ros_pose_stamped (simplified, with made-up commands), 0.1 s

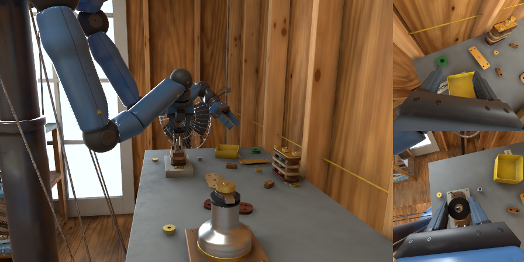R 394 122 1020, 0 57 -82, 100 -1 0, 49. L 652 281 997, 58 -43 -69, -61 -79 -2, 70. Base. Camera 312 -972 1227, 13 97 -20, 99 -14 0
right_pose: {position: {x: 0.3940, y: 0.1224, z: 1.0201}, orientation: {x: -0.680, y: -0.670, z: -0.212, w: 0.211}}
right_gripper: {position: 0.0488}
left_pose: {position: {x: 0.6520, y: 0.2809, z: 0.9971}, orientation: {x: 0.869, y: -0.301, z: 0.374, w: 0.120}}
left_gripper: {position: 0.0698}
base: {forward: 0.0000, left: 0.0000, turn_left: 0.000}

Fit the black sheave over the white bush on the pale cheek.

right_pose: {position: {x: 0.3931, y: 0.1224, z: 1.0199}, orientation: {x: -0.681, y: -0.671, z: -0.209, w: 0.207}}
right_gripper: {position: 0.0351}
left_pose: {position: {x: 0.6521, y: 0.2808, z: 0.9970}, orientation: {x: 0.869, y: -0.301, z: 0.374, w: 0.120}}
base: {forward: -0.0001, left: 0.0000, turn_left: 0.000}
